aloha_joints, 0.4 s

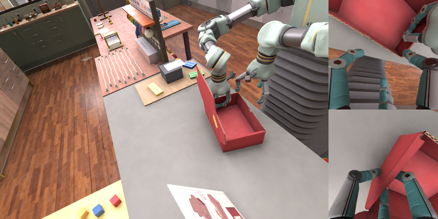R joints 74 25 -82 96 -142 113 140, 502 -94 35, 1 -1 -100, 30 95 -1, 3, tips 0 -13 143, 6 6 142, -4 7 141. L joints 103 15 -107 120 -118 79 40, 396 -9 113, 12 -12 -99, 72 -68 17, 99, tips 0 57 146, 50 -28 146, -50 -29 147. Torso joints 387. Base. Camera 864 428 650, -14 -72 -68, -89 39 -23
[1.790, 0.262, -1.870, 2.102, -2.062, 1.386, 0.702, 0.69, 0.000, 0.057, 0.146, 0.050, -0.028, 0.146, -0.050, -0.029, 0.147, 1.287, 0.432, -1.429, 1.667, -2.486, 1.979, 2.436, 0.02, 0.000, -0.013, 0.143, 0.006, 0.006, 0.142, -0.004, 0.007, 0.141, 0.387, 0.000, 0.000, 0.000]

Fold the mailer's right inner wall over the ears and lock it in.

[1.770, 0.202, -1.866, 2.055, -2.066, 1.385, 0.702, 0.70, 0.000, 0.058, 0.146, 0.051, -0.029, 0.146, -0.050, -0.029, 0.147, 1.276, 0.434, -1.427, 1.662, -2.485, 1.968, 2.431, 0.18, 0.000, 0.013, 0.126, -0.021, -0.012, 0.115, 0.020, -0.012, 0.116, 0.386, 0.000, 0.000, 0.000]
